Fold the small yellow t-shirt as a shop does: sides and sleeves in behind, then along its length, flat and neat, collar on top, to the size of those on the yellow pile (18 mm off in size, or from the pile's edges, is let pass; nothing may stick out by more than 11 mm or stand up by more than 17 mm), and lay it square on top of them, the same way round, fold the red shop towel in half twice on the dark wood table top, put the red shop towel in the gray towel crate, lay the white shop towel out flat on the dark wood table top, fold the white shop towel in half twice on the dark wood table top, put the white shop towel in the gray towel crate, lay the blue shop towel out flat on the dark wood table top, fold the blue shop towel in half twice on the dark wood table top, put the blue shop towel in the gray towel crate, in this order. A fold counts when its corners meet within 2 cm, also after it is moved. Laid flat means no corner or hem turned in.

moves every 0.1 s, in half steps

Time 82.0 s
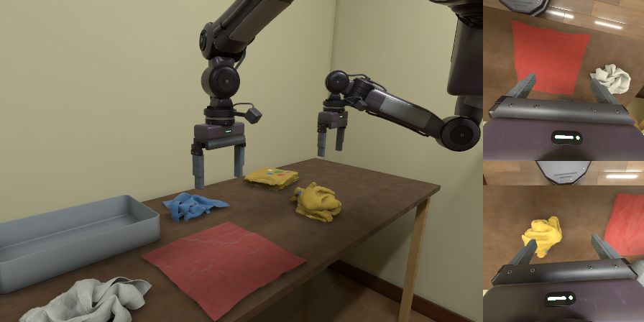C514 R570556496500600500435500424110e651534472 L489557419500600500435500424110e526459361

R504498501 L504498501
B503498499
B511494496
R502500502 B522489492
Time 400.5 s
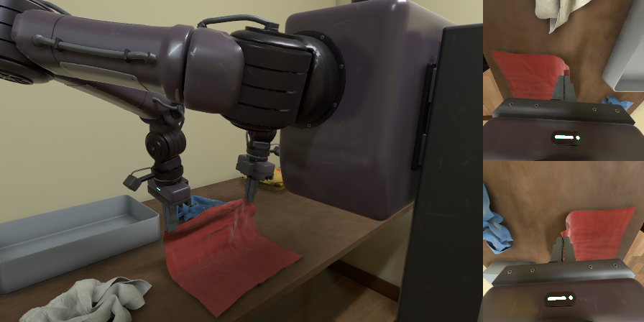C514 R507588472484599499571511431003e583500499 L460588421497599516430486570001e434490350

R552488451503500507500 L552488451508500502500
R552496451503500507500e537498499 L553496449508500502500
R552502453504500509500e537498499 L553504449508500502500
R552510451504500509500 L553510449508500502500
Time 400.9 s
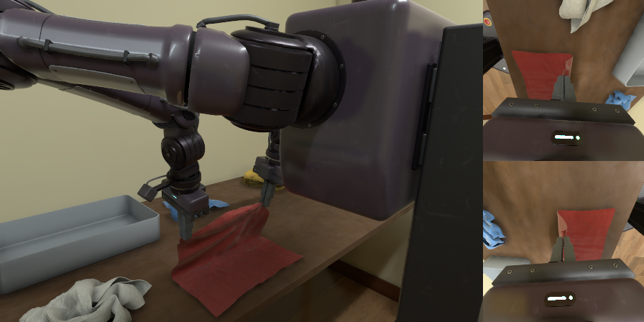C514 R518588462478598502570517431003e592500499 L472587410496597523430481569001e433491341

R552516451505498507500 L553516449506502503500e499516484
R550520455505498507500 L550522453506502503500e500514492
R542522459503500507500 L544524460508500502500e498538479
R532520472501500504500 L536520474506500501500e502572468
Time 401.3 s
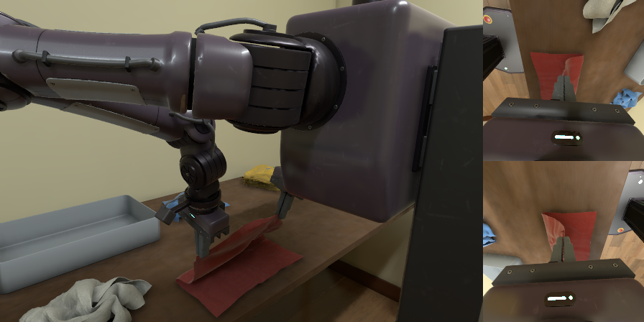C514 R528593452473596504570523432003e598504498 L482592401495596528431476568001e433497336

R518514483501500504500 L520514483e506586460
R511514488502500502500 L511514488502500500500e515588454
R512512490502500502500 L510514490e521586453
R512510490 L511512488502500500500e530580453
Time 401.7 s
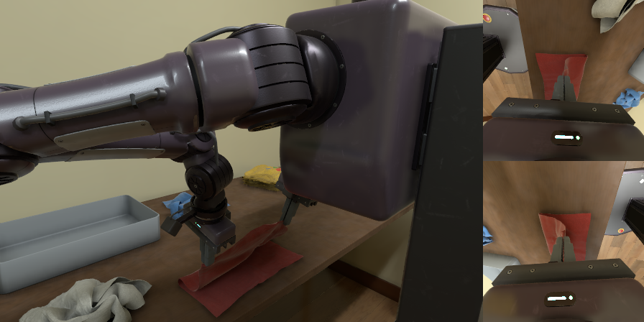C514 R531596450471596505569525432003e600506498 L484595399494596529431475568001e436516327

R512512490502500502500 L512514488e533574457
R512512490 L511514486502500502500e534562460
R512514488502500502500 L511516486e535550456
R515522485 L516522483504500501500e535526454
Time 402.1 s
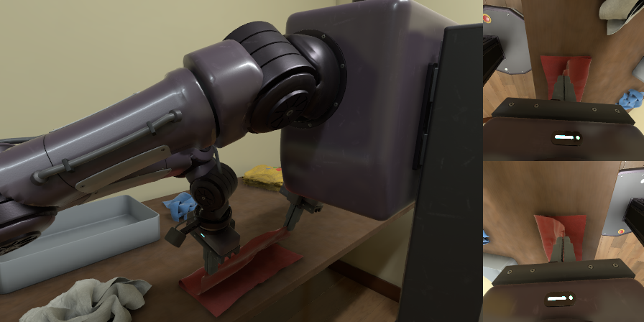C514 R533599448470595506569526432003e602508497 L487598396494595530431474568001e444529317

R515522487502500502500 L515522485e521508463
R509510494502500502500 Le507500483
hold
R502500500 L502500498
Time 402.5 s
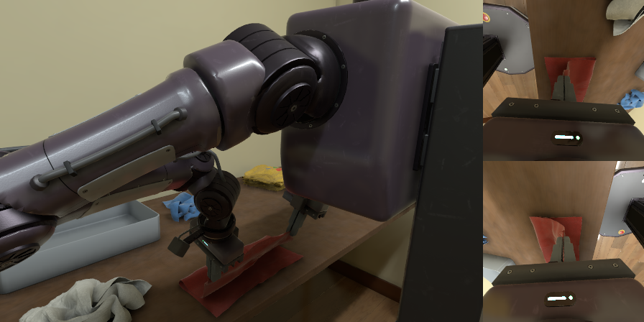C514 R535601446469595507569527433003e604510497 L488601395494595532431473567001e447530312

hold
hold
hold
R493492507 L493492507
R482484517 L482484517
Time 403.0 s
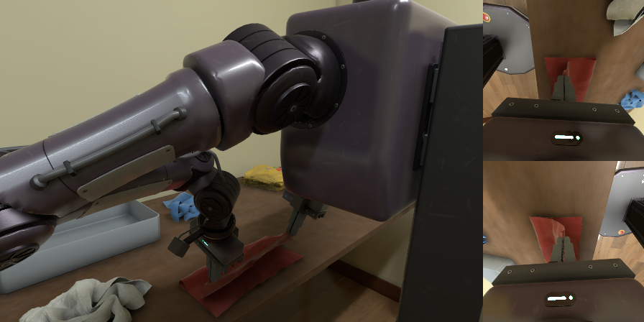C514 R534601447469595507569527433003e603510497 L488600395494595532431473568001e447530313

R470476529 L470476529
R465470536 L463470536
R460468537 L460466539e478486541
R460468537 L460464537e473468544
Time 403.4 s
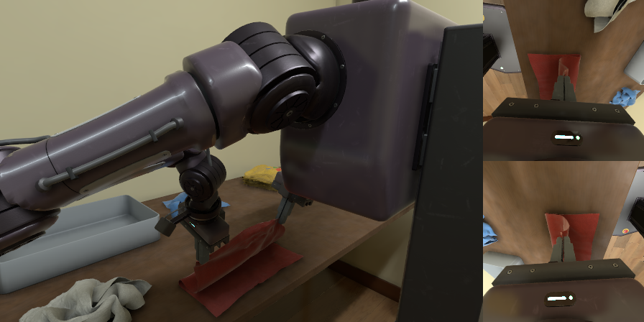C514 R526595454469595507569527433003e601506498 L480594403494595531431473567001e443529320

R463466536495500495500 L460462537494500497500e470464549
R465464536490500490500 L463462536490500490500e474462552
R465466536488500488500 L464462538486500487500e472458550
R463472534488500488500 L464466538486500487500e478456553
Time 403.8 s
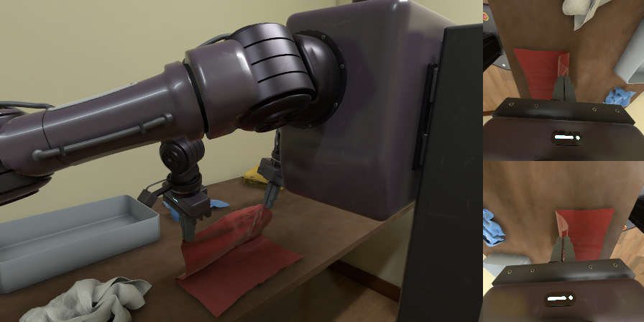C514 R518588463476597500570518431003e596501498 L471586411500597525430482569001e437521330

R463488536490500490500 L462484538490500490500e483460544
R460508537493500495500 L462504538493500495500e487470534
R463526534 L467522532e492482529
R475532526500500500500 L475526524e496486522
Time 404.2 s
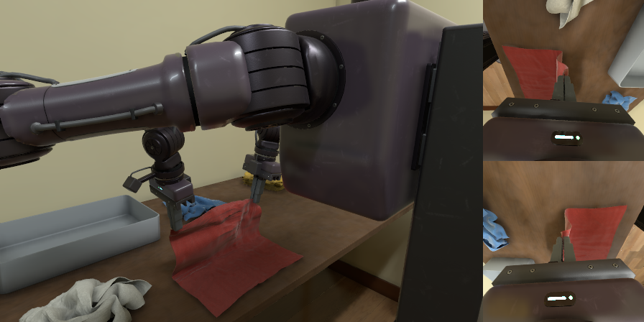C514 R509589471481598495571510430003e589501499 L463586420505598519429490570001e434514338

R504510499 L503506496e496476501
R532484472 L530484469e495464483
R545484458505500505500 L545486456506500503500e499468473
R544502460507500507500 L545504458507500507500
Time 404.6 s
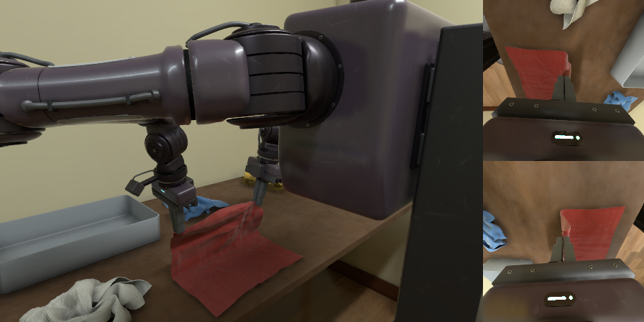C514 R513589467479598496571512431003e592501499 L467586416504598521429488570001e434507335

R537522464509500508500 L540524461508500510500
R533536468511500508500 L535538464510500510500
R532542470510500510500 L533546466510500510500
R533542468510500510500 L534548464510500510500
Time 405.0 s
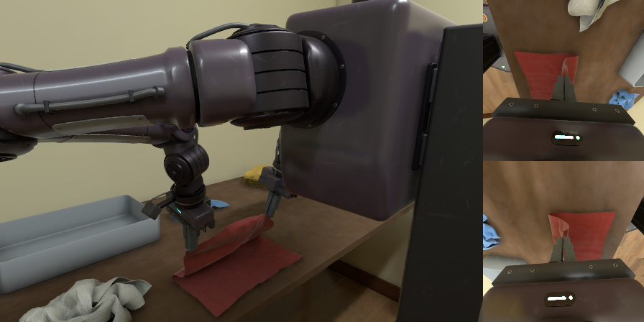C514 R521596460473596503570522432003e598506498 L475594408497596528431478568001e435512330

R537542468507500507500e521524496 L538546462507500507500
R537540466503500505500e517520495 L538544462503500505500
R535540468502500502500 L535544466
R532540472 L533544468502500500500
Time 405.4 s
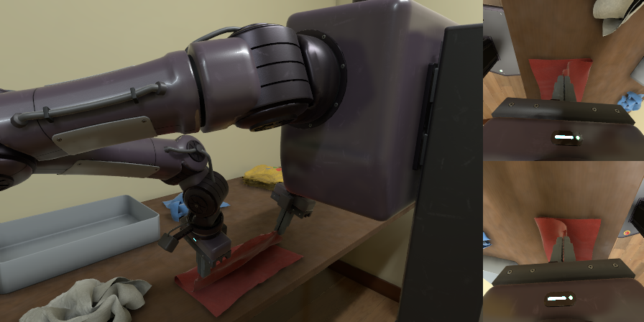C514 R528605453469595507569527433003e601511497 L483604400493595531432473568001e437517325

R527534477 L526536472
R520522481 L518524479
R512512490 L511514488
hold
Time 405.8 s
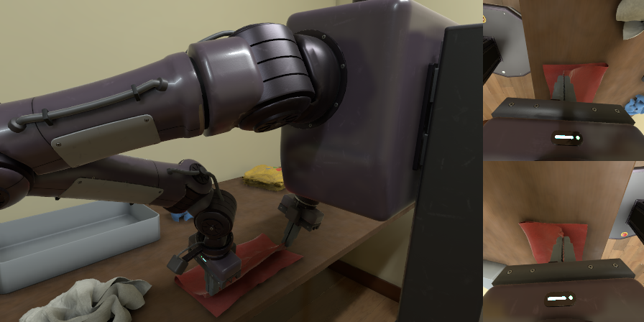C514 R532611449469595506569527433003e603514496 L487610396493595532431472567001e439520320

hold
hold
hold
hold
R505500497 L503502494
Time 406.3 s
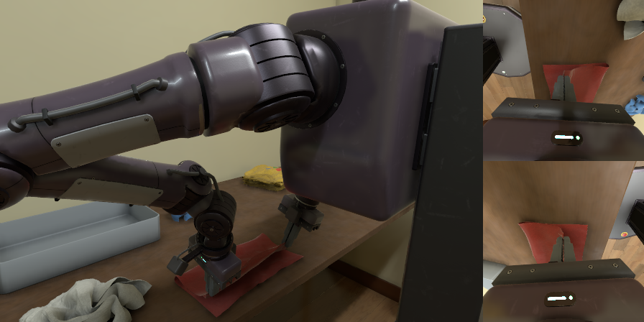C514 R532611449469595506569527433003e604514496 L487610396493595532431473567001e439520320

R505504495 L505506493
R507508493 L508510489
R510510492 L511512488
R512510492 L513512486
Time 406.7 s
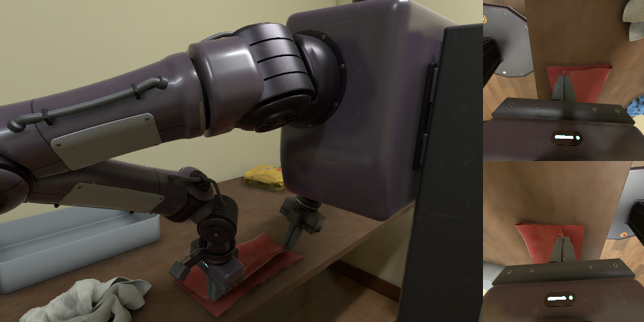C514 R534613448469595506569527433003e604516496 L488612394493595532431473567001e440520319

R512510492 L513514486
R512510492 L513514486
R512510492 L513514486
R509508494 L509510487
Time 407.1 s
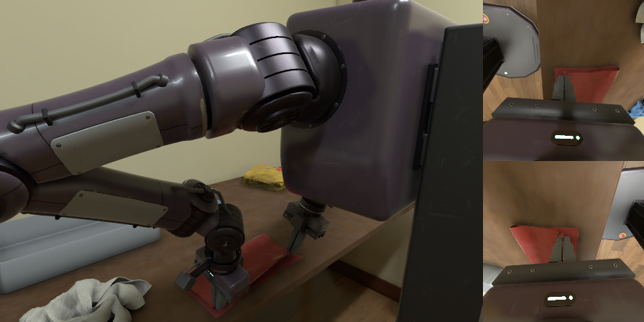C514 R536615446469595506569527433003e606517495 L491615392493595532431472567001e441522317

R507506495 L506508489
R505504497
hold
hold
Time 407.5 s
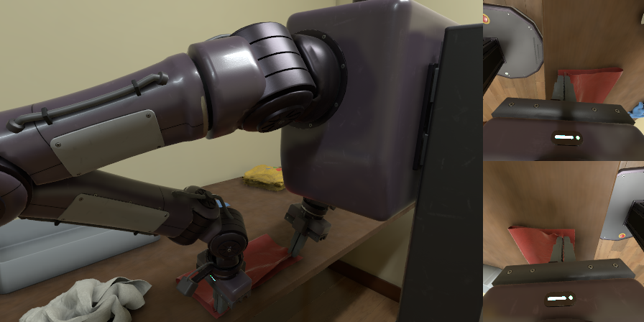C514 R537616445469595506569527433003e606517495 L492616391493595532432472567001e442522317

hold
R500498502502500500510 L500498500500500500511
R497496504502500500522 L498498502500500500523
R495496505 L495498503
R495498505 L493498503
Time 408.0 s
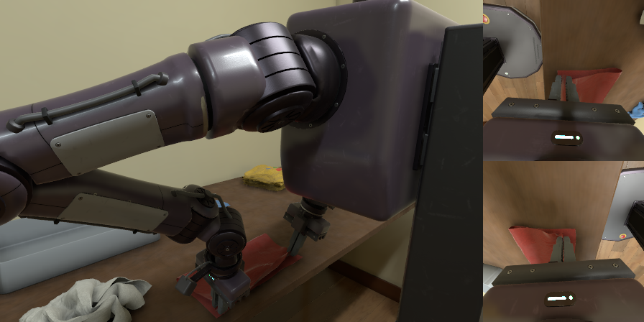C514 R536616446469595507569527433007e605517495 L491616391493595532432473568016e441521317

hold
L502498500
hold
hold
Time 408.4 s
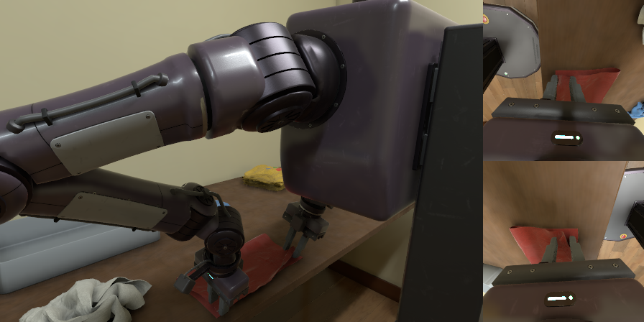C514 R535616447469595507569527433025e605517495 L491616392493595532431473567024e441521317

hold
R503492496 L500494498
R505486497 L500488498
R504478499 L502482498
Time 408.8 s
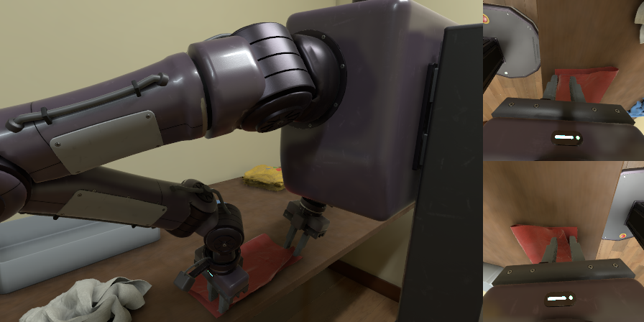C514 R536614446469595507569527433025e606517495 L491614392493595532432473568024e441521317

R502472498e497484506 L502476498
R503468496496500497500 L500470500498500498500
R502466498493500495500 L498468500495500495500
R499464506489500492500 L491466502492500490500
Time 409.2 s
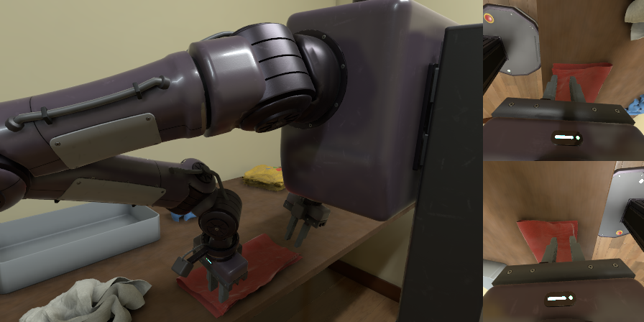C514 R536607446471596503570523432025e605513496 L490607392496595530431476568024e440519318

R495462515488500489503 L484462507490500486503
R491458525486500489500 L473458511489500486500
R488456530486500489500 L462454515487500485500
R483454537486500489500 L455452520487500485500
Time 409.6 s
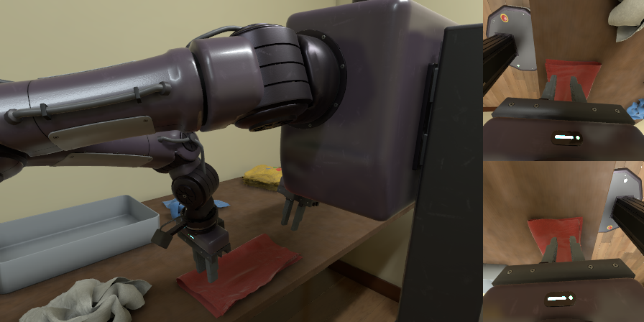C514 R533597452479598493571510430027e606507496 L483598395507597521429490570027e438514320

R479454543486500487504 L451450521488500488500
R483460537488500489500 L458456518490500490500
R487470526491500494500 L469466514494500491500
R493484513 L484482507
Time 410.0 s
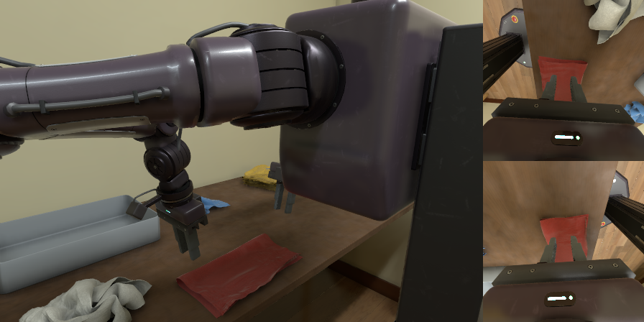C514 R529590460485598485571500430029e605502497 L474590399515598515428500570027e437509322

R500494502 L498494502
hold
hold
hold
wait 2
